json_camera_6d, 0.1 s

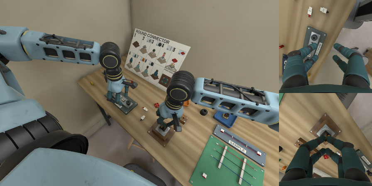R 116 122 471, 0 64 77, -100 4 -3, 0, tips 19 -7 132, 19 9 131, -19 5 131, -19 -6 130. L -94 22 512, 0 64 77, -35 72 -60, 40, tips 18 28 131, 19 -28 131, -19 -28 131, -19 28 131. Base. Camera 1355, 0 -64 -77
{"right": {"position": [0.116, 0.122, 0.471], "rotation": [0.050, 0.768, -0.639, -0.999, 0.036, -0.034], "gripper": 0.000, "thumb": [0.019, -0.007, 0.132], "index": [0.019, 0.009, 0.131], "middle": [-0.019, 0.005, 0.131], "ring": [-0.019, -0.006, 0.130]}, "left": {"position": [-0.094, 0.022, 0.512], "rotation": [0.936, 0.271, -0.225, -0.352, 0.716, -0.603], "gripper": 0.040, "thumb": [0.018, 0.028, 0.131], "index": [0.019, -0.028, 0.131], "middle": [-0.019, -0.028, 0.131], "ring": [-0.019, 0.028, 0.131]}, "base": [0.000, 0.000, 0.000]}

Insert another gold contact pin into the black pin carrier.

{"right": {"position": [0.117, 0.127, 0.476], "rotation": [0.049, 0.768, -0.639, -0.999, 0.036, -0.034], "gripper": 0.000, "thumb": [0.019, 0.003, 0.127], "index": [0.019, -0.006, 0.124], "middle": [-0.019, -0.007, 0.125], "ring": [-0.019, 0.005, 0.125]}, "left": {"position": [-0.094, 0.022, 0.512], "rotation": [0.936, 0.271, -0.225, -0.352, 0.716, -0.603], "gripper": 0.039, "thumb": [0.018, 0.028, 0.131], "index": [0.019, -0.028, 0.131], "middle": [-0.019, -0.028, 0.131], "ring": [-0.019, 0.028, 0.131]}, "base": [0.000, 0.000, 0.000]}
